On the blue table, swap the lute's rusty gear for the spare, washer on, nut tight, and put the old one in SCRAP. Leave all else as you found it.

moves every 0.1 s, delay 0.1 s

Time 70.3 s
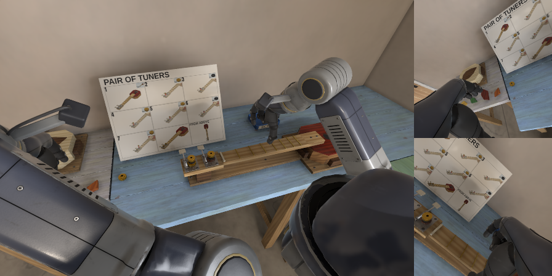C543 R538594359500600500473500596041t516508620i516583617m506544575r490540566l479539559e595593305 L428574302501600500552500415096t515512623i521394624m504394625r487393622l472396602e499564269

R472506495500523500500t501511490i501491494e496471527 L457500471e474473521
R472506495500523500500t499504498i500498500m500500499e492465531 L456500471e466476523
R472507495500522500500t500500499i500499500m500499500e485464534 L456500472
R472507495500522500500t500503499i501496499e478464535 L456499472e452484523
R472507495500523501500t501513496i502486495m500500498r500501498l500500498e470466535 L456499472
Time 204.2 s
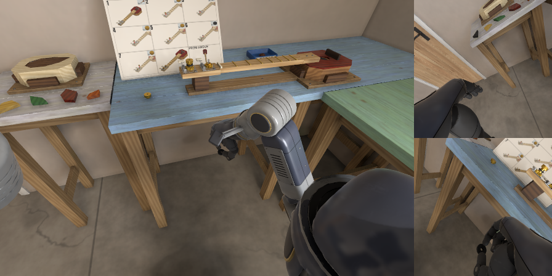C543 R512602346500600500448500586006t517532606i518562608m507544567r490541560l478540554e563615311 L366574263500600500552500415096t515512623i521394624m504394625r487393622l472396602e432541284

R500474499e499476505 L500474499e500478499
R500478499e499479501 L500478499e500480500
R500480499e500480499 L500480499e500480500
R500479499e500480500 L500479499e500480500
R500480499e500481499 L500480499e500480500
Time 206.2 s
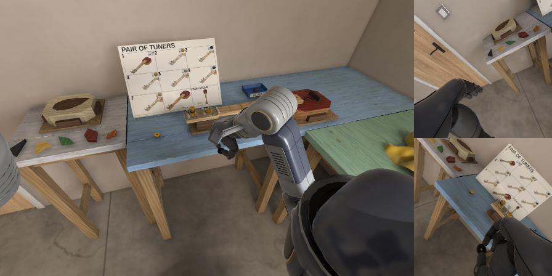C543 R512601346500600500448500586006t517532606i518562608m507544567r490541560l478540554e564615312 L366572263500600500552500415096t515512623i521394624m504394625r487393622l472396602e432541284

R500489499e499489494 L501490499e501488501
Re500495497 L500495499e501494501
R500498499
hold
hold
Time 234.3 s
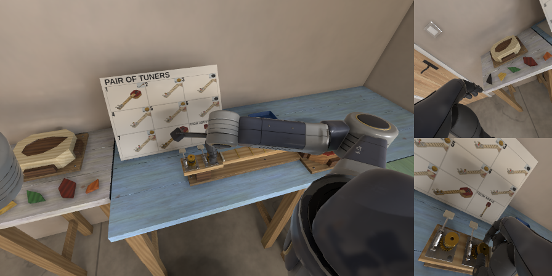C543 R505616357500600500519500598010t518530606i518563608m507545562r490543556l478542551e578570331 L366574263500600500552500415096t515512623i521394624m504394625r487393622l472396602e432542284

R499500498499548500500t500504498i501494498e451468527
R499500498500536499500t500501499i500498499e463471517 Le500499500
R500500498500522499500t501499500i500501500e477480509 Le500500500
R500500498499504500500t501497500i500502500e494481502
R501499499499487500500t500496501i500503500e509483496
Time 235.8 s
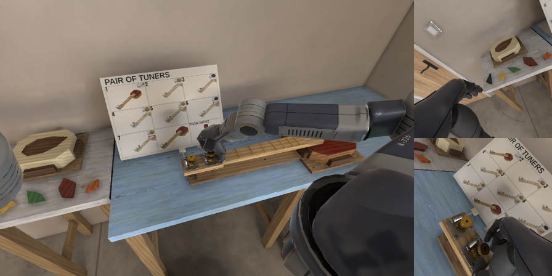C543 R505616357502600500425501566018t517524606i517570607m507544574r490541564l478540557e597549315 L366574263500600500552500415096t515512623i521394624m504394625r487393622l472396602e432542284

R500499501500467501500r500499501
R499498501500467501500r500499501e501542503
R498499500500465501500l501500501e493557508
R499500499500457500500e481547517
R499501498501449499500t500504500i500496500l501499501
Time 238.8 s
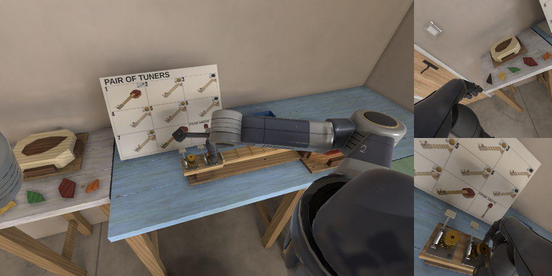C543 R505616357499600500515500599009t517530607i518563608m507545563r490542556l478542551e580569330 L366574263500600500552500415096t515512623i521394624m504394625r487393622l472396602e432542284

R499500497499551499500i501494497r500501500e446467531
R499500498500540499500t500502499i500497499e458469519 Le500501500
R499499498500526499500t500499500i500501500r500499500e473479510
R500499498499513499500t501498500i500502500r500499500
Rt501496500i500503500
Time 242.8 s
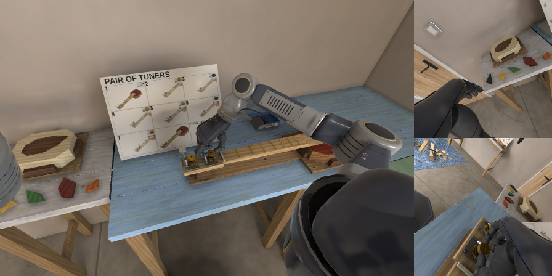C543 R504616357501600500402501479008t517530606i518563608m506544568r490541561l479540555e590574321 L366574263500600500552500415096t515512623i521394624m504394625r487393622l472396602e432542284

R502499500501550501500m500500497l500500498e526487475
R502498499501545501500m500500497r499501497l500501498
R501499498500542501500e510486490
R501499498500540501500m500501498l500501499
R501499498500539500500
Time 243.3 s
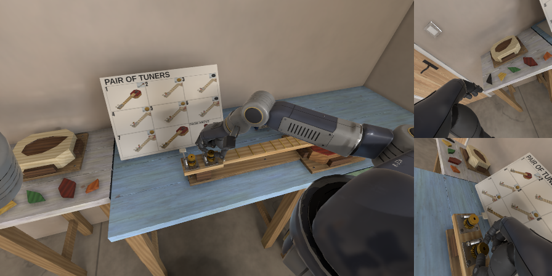C543 R505616357500600499420501561009t518530606i518563608m506544564r490541557l479540552e599567313 L366574263500600500552500415096t515512623i521394624m504394625r487393622l472396602e432542284

R500499498500539500500r500501499l500501499
R500499498500541500500
R500499498501544500500
R500499498501548500500
R500500498500552500500e449505539
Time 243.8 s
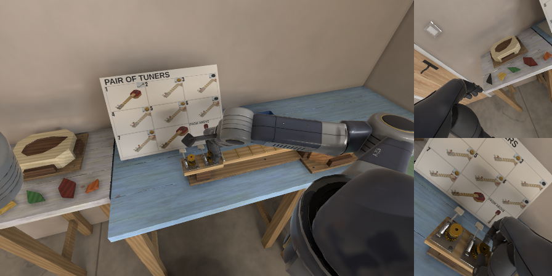C543 R505616357500600500491500600009t518530606i518563608m506545563r490542556l478541551e587568325 L366574263500600500552500415096t515512623i521394624m504394625r487393622l472396602e432542284

R499500498499553500500e446491537
R499500498499551499500r500501500e446471531 Le500500500
R500500498500542499500t501503499i501496499e456467521 Le500501500
R500499498500529499500t501500500i500501500r500499500e470475511
R500499498499511499500t500498500i500502500r500499500e486479504
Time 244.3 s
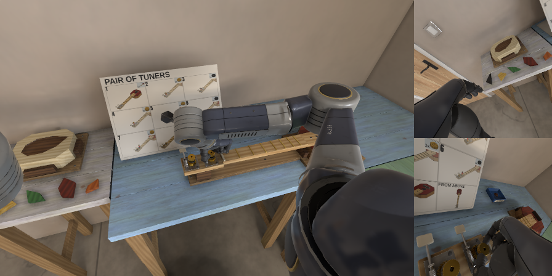C543 R505615356500600501567499574009t518530607i518564609m506545563r490542556l478541551e564556339 L366574263500600500552500415096t515512623i521394624m504394625r487393622l472396602e432542284

R500499499499494500500t500497500i500503500e500478498
R501500499499476500500t500496500i500503500e516481492
R501500499499460500500t499495500i499505499m500499503r500499502l500499501
R501499500500451500500t499497500m500500506r500499504l500499503
R501499500500447500500m500500506l501497504
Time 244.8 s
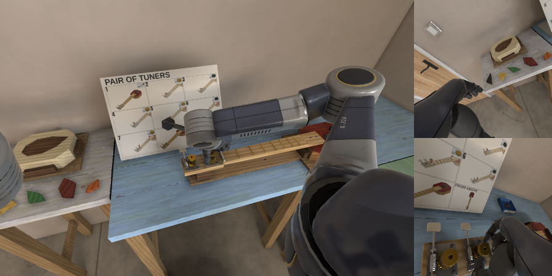C543 R505616357500600500521500598018t517524607i517570608m506544566r490541558l478541552e576549332 L366574263500600500552500415096t515512623i521394624m504394625r487393622l472396602e432542284

R501499500500449500500m500500506r500500506l501499505e550498464
R500499500501453501500m500499505
R499499499500457501500r500500504l500500502e529495471
R499499500500462501500m500500502l500500502
R500499501500466501500r500500502
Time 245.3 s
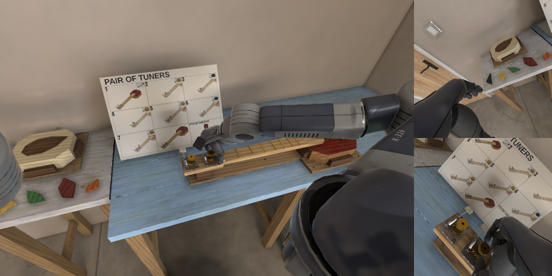C543 R505616357501600499438501579018t517524607i517571608m506543573r490540565l479539558e595546316 L366574263500600500552500415096t515512623i521394624m504394625r487393622l472396602e432542284

R500498501500468501500l500500502
R500498501501468501500
R499499501501468501500e503535502
R499499500500467501500e500550505
R499499499500463500500e490555511
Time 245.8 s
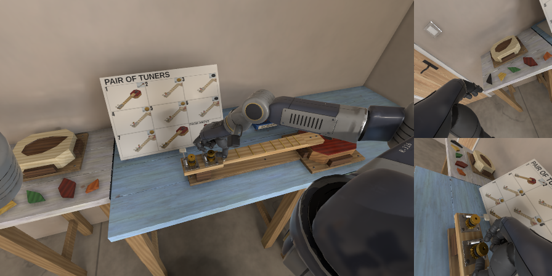C543 R504616357500600500404500528018t517524607i517571608m506544574r490541566l478539559e598560315 L366574263500600500552500415096t515512623i521394624m504394625r487393622l472396602e432542284

R499500498500454499500
R499501498500447499500t501505500i501495500
R498500498501446500500e463504533
R498500498501448500500i500495500
R499499498501452499500i500495500e460492529
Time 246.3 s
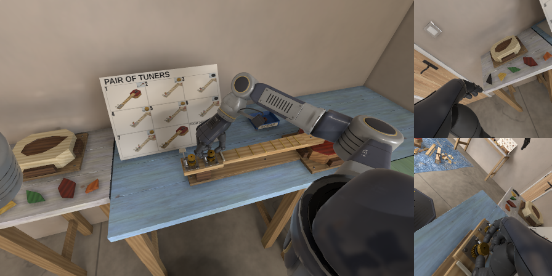C543 R504616357499600500422499438012t518528607i518566608m506544574r490541566l478539559e582571328 L366574263500600500552500415096t515512623i521394624m504394625r487393622l472396602e432542284

R499499498500461499500t500501500
R500499499500474499500t499498499i500499499
R500499499501489499500t499501498i500497498m500500498r500500498l501500498
R501499499501503499500t500505498i501495497m500500497r500500497
R501499500500516499500t500504499m500500497l501501497e511501494
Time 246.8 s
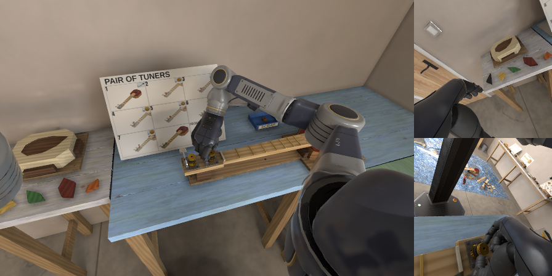C543 R504616356500600500451500413010t517528606i518563607m506544572r490541564l479539558e573570334 L366574263500600500552500415096t515512623i521394624m504394625r487393622l472396602e432542284

R501499500500531500500t500504499i501495498m500500497r500500497
R501500500500543500500t501504498i501494498m500500497r500500497l501500498e534504478
R502499500500550500500t501505498m500500497r500500497l500500498
R502499500500553500500i501493497m500500497r500500497l500500498e537499469
R502499499501553500500m500500497l500500498
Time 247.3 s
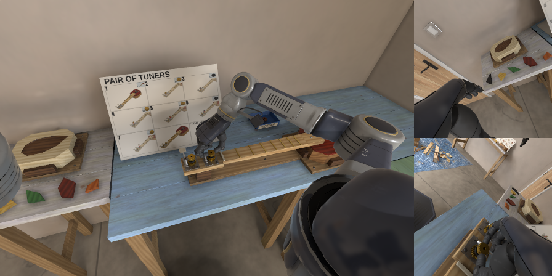C543 R504616357501600500403501475009t517530606i518564608m506544567r490540560l479540554e590571322 L366574263500600500552500415096t515512623i521394624m504394625r487393622l472396602e432542284

R501499499501550501500m500500497r500501497l500501498e526481475
R501499499500543501500i501493497m500500497l500501498e518472483
R501499499500537501500
R501499498501535500500m500501498r499501498l500501499e503466496
R501499498500534500500e496464502
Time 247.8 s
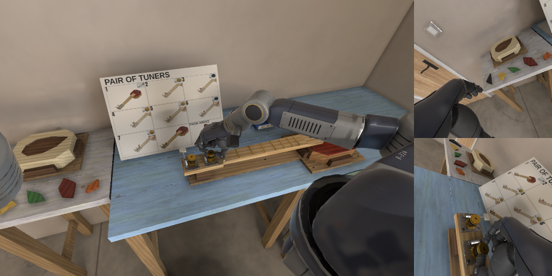C543 R505617357501600500415501553009t518530606i518564608m506544563r490541557l479541552e598557313 L366574263500600500552500415096t515512623i521394624m504394625r487393622l472396602e432542284

R500499498500533500500
R500499498500533500500
R500499497500537501500
R500499498500541501500e474502526
R500499498500545500500
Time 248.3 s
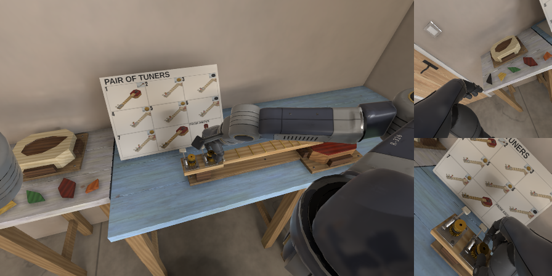C543 R505616357500600500469500595009t517530606i518564608m506545563r490542556l478542551e591551321 L366574263500600500552500415096t515512623i521394624m504394625r487393622l472396602e432542284

R499500498500551500500e452505539
R499500498500553500500
R499500498499552499500e445498530
R500500497499545499500t501502499i501496499r500501500e451481520
R500500497499531499500t500501500i500499500r500500499e465481511
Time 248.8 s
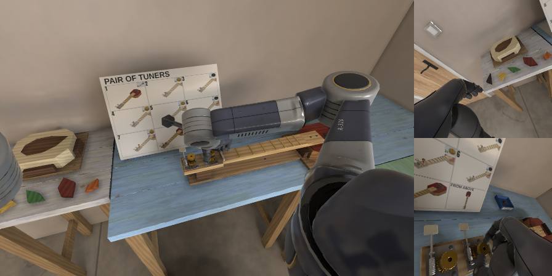C543 R505616356499600501558500581009t517530606i518564608m506545563r490542556l478542551e566549337 L366574263500600500552500415096t515512623i521394624m504394625r487393622l472396602e432542284

R500500498499518499500t500499500i500501500r500499500e479487505
R500499498499508499500t500497500i500503499r500499500
Rt500495500i500504499
R500499499500500500500t499495500i499505500m500499502r500500502l500499501
R501500499m500499506r500498503
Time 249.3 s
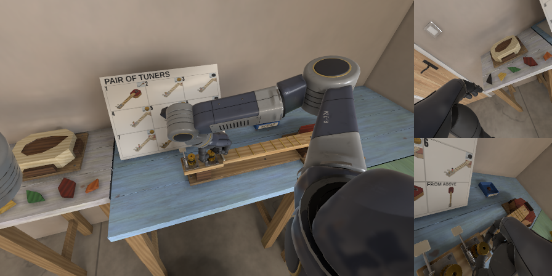C543 R505616356500600500571500570016t517525606i517569607m506544563r490541557l478541552e560546339 L366574263500600500552500415096t515512623i521394624m504394625r487393622l472396602e432542284

Rt500499500r500499505l501498505
R500499499500497500500m500500506l500500504
R500499499500489500500m500500506r500500503l500499503
R501500500500477500500m500500505r500500502l500500502
R502500500500463500500r500500502e535504487
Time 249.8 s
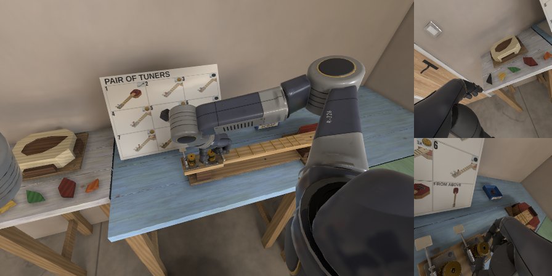C543 R505616356500600500557500582018t517524606i517571608m506543573r490540562l478539557e565545337 L366574263500600500552500415096t515512623i521394624m504394625r487393622l472396602e432542284

R501499500500453501500r500500502l501500502
R501499501500448501500r500500502
R500498501501448500500r500500502l500500502e550494465
R500498500501452501500l500500501
R500499499500456501500
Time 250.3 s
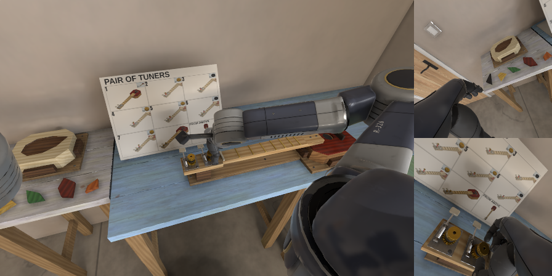C543 R505616357501600500467501594018t517524606i517571608m506544574r490540565l478539559e589545321 L366574263500600500552500415096t515512623i521394624m504394625r487393622l472396602e432542284

R499499500500462501500e520493478
R499499501500467501500
R500499501501470501500
R500498501501470501500
R500498501500469500500e508536500
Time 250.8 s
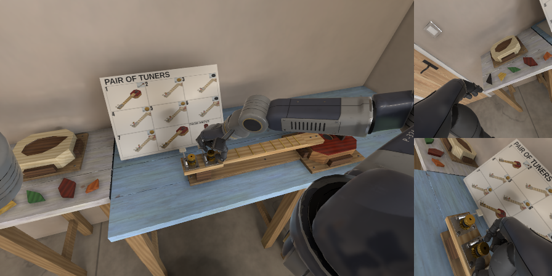C543 R505616357501600500417500555018t517524606i517571608m506544574r490540566l478539559e597546314 L366574263500600500552500415096t515512623i521394624m504394625r487393622l472396602e432542284

R499499500500468500500e503554505
R499500499500467500500e497558507
R499500499500459500500e485547515
R499500498500450500500t500503500i500497500
R498500498501446499500t501505500i501495500
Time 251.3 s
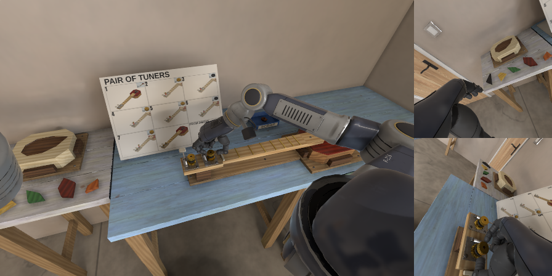C543 R504616357500600499401500483017t517525606i517570608m506544574r490540566l478539559e592571320 L366574263500600500552500415096t515512623i521394624m504394625r487393622l472396602e432542284

R498500498501446499500i501495500e460500534
R498500498500450499500i500495500
R499499499500456499500i500495500e461492526
R500499499501468499500t499499500i500498500
R500499499501481499500t499500499i500498498
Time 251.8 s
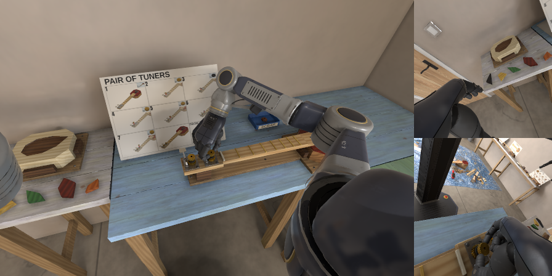C543 R504616357500600500449500414011t518528607i517564609m506544574r490540566l478539559e573570334 L366574263500600500552500415096t515512623i521394624m504394625r487393622l472396602e432542284

R501499499500496500500t500503498i501495497m500500497r500500498l501500498
R501499499500509500500t500505498i501494497r500500497e505499498
R501499500500524499500m500500497r500500497l501500497
R502499500501538500500t500506498i501492497m500500497r500500497e530503482
R502499500501547500500t501506498m500500497r500500497l500500498
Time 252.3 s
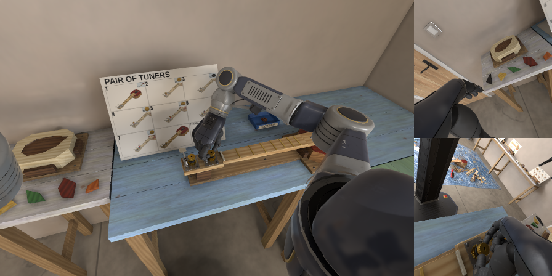C543 R504616357500600500427500432009t517529606i518564607m506544570r490540562l479539556e580570330 L366574263500600500552500415096t515512623i521394624m504394625r487393622l472396602e432542284

R502499500500552500500m500500497r500500497l500500498e538503470
R502499500500554501500m500500497r500500497l500500498
R502499500500553501500m500500497r500501497l500501498e532488470
R502499500500546501500m500500497l500501498e522474479
R502499499501539501500
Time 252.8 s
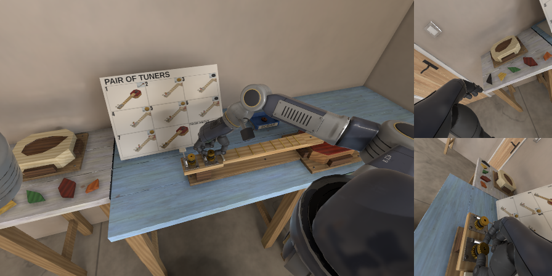C543 R504617357501600499402501521009t517530606i518564608m506544565r490540558l478540553e597565315 L366574263500600500552500415096t515512623i521394624m504394625r487393622l472396602e432542284

R502499499501537500500m500501498r500501499l500501498e506469493
R501499499500535500500e499464500
R501499498500533501500
R501499498500533501500r499501499e491484508
R501499498500535500500
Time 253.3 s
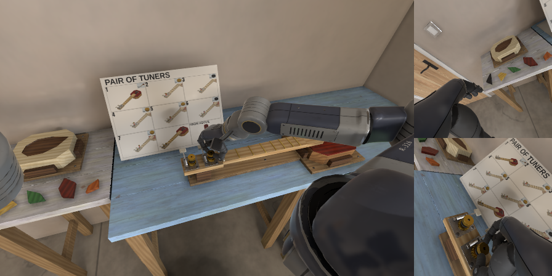C543 R505617357500600499436501577009t518530606i518564608m506545563r490542557l478541551e597551315 L366574263500600500552500415096t515512623i521394624m504394625r487393622l472396602e432542284

R501499498500539500500
R501499498500543500500e472503529
R501499498500548500500
R500499498500552500500e449505538
R500500498500553500500e446505534
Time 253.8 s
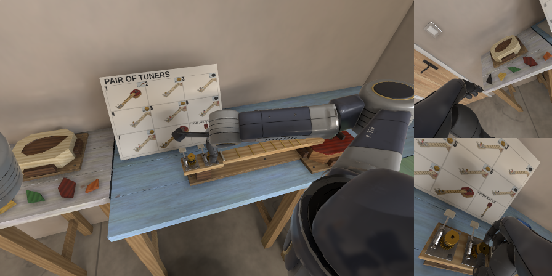C543 R505616357499600500517500599009t518530606i518563608m506545563r490542556l478541551e579553331 L366574263500600500552500415096t515512623i521394624m504394625r487393622l472396602e432542284

R500500498500550499500t500504498i501494497r500501499e447489525
R500500498499538499500t500502499i500498499r500501500e459478514
R501499498499524500500t500499500i500501500r500499500e475483506
R501499499500506500500t501498500i500502500r500499500
R501500499500488500500t500496500i500503500
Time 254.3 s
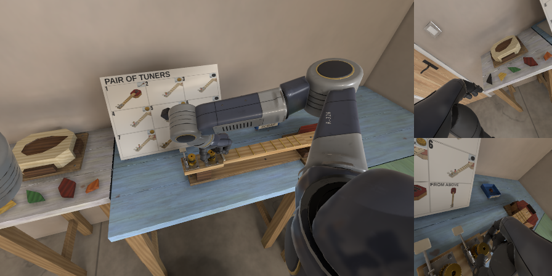C543 R505616356500600501567500574011t517529607i517565608m506545563r490542556l478541551e562547338 L366574263500600500552500415096t515512623i521394624m504394625r487393622l472396602e432542284

R502500500499471500500t500496500i500504500
R501500500500457500500t499496500i499505500m500499505r500499504l500499501e540503483
R500499500500449500500i499503500m500500506l501498505
R500499500500447500500m500500506r500499507l500499504e551497467
R500498500501450501500m500500506l500499503
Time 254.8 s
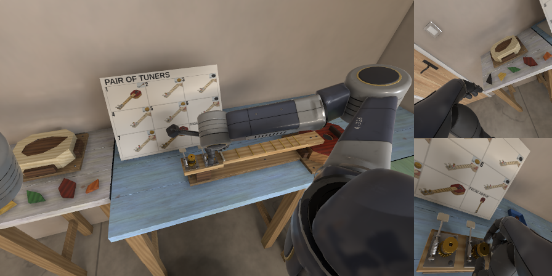C543 R505617357501600499495501600019t517524606i517570608m506544569r490540561l478540555e583546327 L366574263500600500552500415096t515512623i521394624m504394625r487393622l472396602e432542284

R500499499500453501500m500499505r500500504l500500502e535496467
R500499499500458501500
R500498500501464501500r500500502l501500502
R499498501501469501500m500500501
R499499501500470501500l500500502
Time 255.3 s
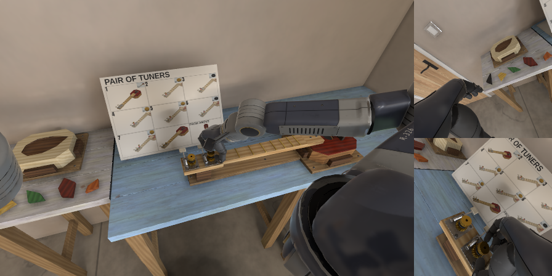C543 R505616357501600500427501569018t517524606i517570608m506543574r490540566l479539558e595543315 L366574263500600500552500415096t515512623i521394624m504394625r487393622l472396602e432542284

R500499501500470501500l500500502
R500499500500469501500e505543502
R499499499500468500500e502557505
R499500499501463500500e490558511
R499500499501454500500
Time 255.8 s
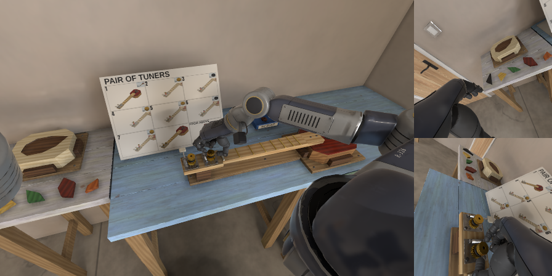C543 R504616358500600500401500513018t517524606i517570608m506543574r490540566l478539559e596566316 L366574263500600500552500415096t515512623i521394624m504394625r487393622l472396602e432542284

R499500498500448499500t501505500i501495500
R498500498500446499500
R498500498501447499500i501495500e458497534
R499500498501452499500t500502500i500499499
R499499498500462499500e466491522
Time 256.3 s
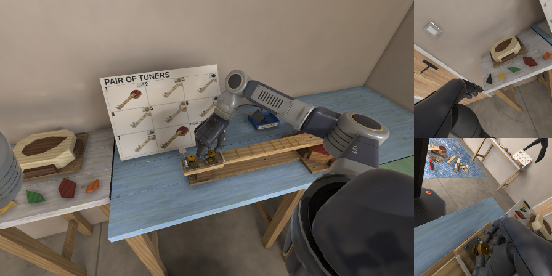C543 R504617357500600500434500425011t518528606i518566608m506543574r490540566l478539559e577571331 L366574263500600500552500415096t515512623i521394624m504394625r487393622l472396602e432542284

R500499499500475499500t500502500
R500499499500489500500t499499499i500497499
R500499499500502500500t500502498i501494498m500500497r500500498l501500498
R500499499501516500500t500505497i501492497r500500497
R501499500501531500500t501504498i501495498m500500497l501500497e526502485
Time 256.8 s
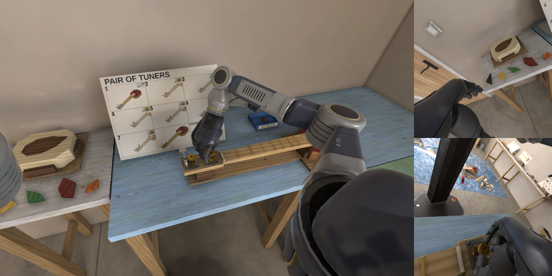C543 R504616357500600500444500417010t517529606i518564607m506543572r490540564l479539558e575570333 L366574263500600500552500415096t515512623i521394624m504394625r487393622l472396602e432542284

R502499500500543500500t501506498i501494498m500500497r500500497
R502499500500550500500m500500497r500500497l501500498e537505472
R502499500500553500500i501493498m500500497r500500497l500500498
R502499500500553500500m500500497r500500497l500500498e533493470
R502499500500550501500m500500497l500500498e527478475
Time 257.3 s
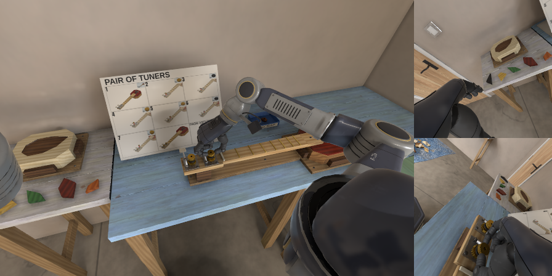C543 R504617357501600500400501495009t517530606i518564608m506543567r490540560l479540554e593570319 L366574263500600500552500415096t515512623i521394624m504394625r487393622l472396602e432542284

R502499499501543501500m500500497r500501497l500501498e517470483
R502499499501537500500
R502499499500535500500m500501498l500501498e502465497
R502499499500534501500e496464501
R501499498500533500500m500501498r500501499l500501499
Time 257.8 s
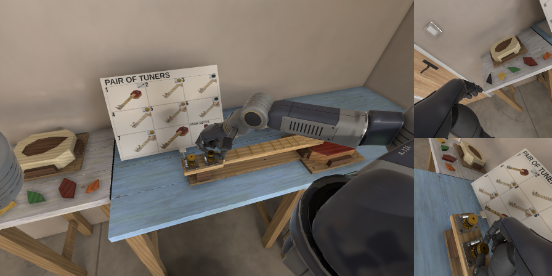C543 R505616357500600500423500564009t518530606i518564608m506544564r490541557l478541552e598552314 L366574263500600500552500415096t515512623i521394624m504394625r487393622l472396602e432542284

R501499498500533500500
R501500498500537500500
R501499498500542500500r499502499
R501499498500546500500e466503533
R500500499500550500500
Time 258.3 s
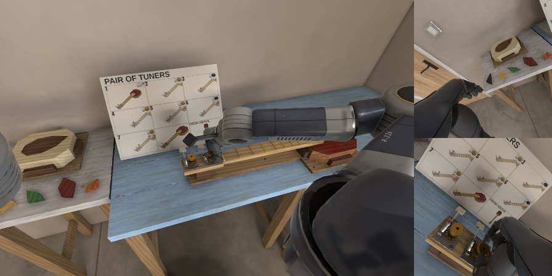C543 R505616357500600499487500599009t518530606i518564608m506545562r490543556l478542551e587551325 L366574263500600500552500415096t515512623i521394624m504394625r487393622l472396602e432542284

R500500499500552500500e447507536
R500500498500552499500e446497530
R501500498500545499500t501503499i501496498e452484520
R501500498499531499500t500501500i500499500e467481510
R501500498499518500500t500499500i500501500e480486504
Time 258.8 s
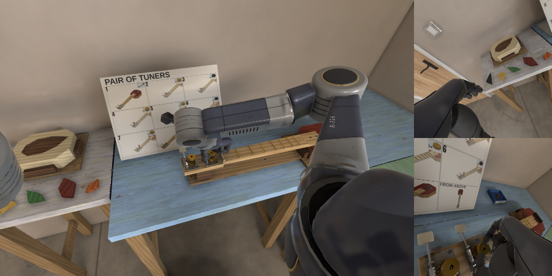C543 R505617356500600500566499575009t517530606i518564608m506545562r489543556l478542551e563548338 L366575263500600500552500415096t515512623i521394624m504394625r487393622l472396602e433542284

R501499498500508500500t500497500i499503500
Rt500496500i499504500
Rt500495500i499505500m500499502r500499502l500500501
Rm500499506r500498504l501498503
Rm500500507r501497505l501498505
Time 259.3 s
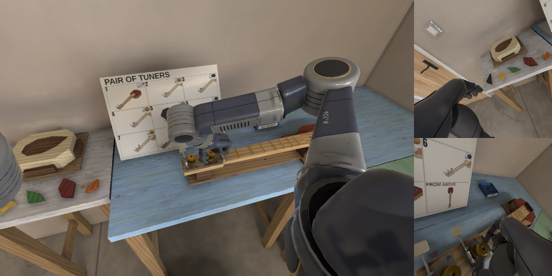C543 R505616356500600501571499570018t517524606i517570608m506544565r490542558l478541552e560546339 L366574263500600500552500415096t515512623i521394624m504394625r487393622l472396602e432542284

R500500499500497500500m500500506r500499506l500499503
R500500500500490500500m500500506l500500502
R501499500500480500500r500501503l500500502
R501499500500467500500r500500502e531503489
R501499500500457501500m500500501r500500502
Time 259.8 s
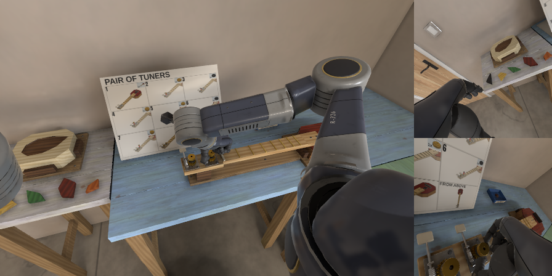C543 R505617357501600500546500589018t517523606i517570608m506544573r490541564l478540557e568546336 L366574263500600500552500415096t515512623i521394624m504394625r487393622l472396602e432542284

R501499500500453501500l500500502
R500499500500451500500e546496469
R499499500501450500500l501500501
R500499500501454501500l501500501e535495467
R500499500500461501500
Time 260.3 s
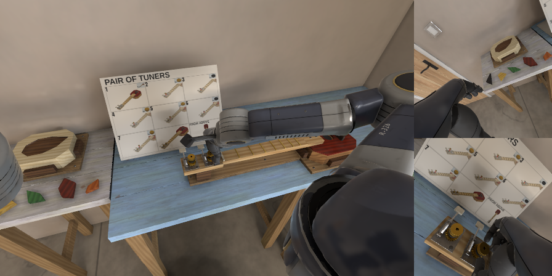C543 R505617357501600500457501590018t517523606i517570608m506544574r490541566l479540559e591544319 L366574263500600500552500415096t515512623i521394624m504394625r487393622l472396602e432542284

R500499500500466501500
R500499501500468501500t500505500i501495500
R500498501500469501500
R499498501501470501500i500495500e508527498
R499499500501469500500t500502500i500495500e505544503
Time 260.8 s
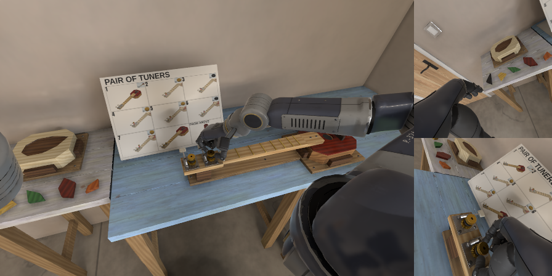C543 R505616358500600500413500549012t517528607i517566608m506544574r490541566l479540559e597548314 L366574263500600500552500415096t515512623i521394624m504394625r487393622l472396602e432542284

R500500499500466500500
R499500498500465500500t500502500i500500499
R499500498500473500500i500500499
R500500499501484500500t500502499i501495498l500500499
R500499499501493500500t501506497i502490496m500500497r500500497l500500497
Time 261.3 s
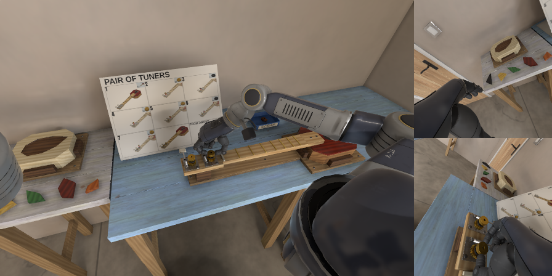C543 R504616358500600500400500499010t517529607i517565608m506544574r490541566l479540559e595564318 L366574263500600500552500415096t515512623i521394624m504394625r487393622l472396602e432542284

Rt501505497
Rt500504498i501494497m500500497r500500497
Rt500502498i501496498m500500497r500500497l501501498
Rt500502499m500500497l501501498
R500499499500502500500m500500497r500500497l501501498
R500499498500513500500m500500497r500501497l500500498e505491495
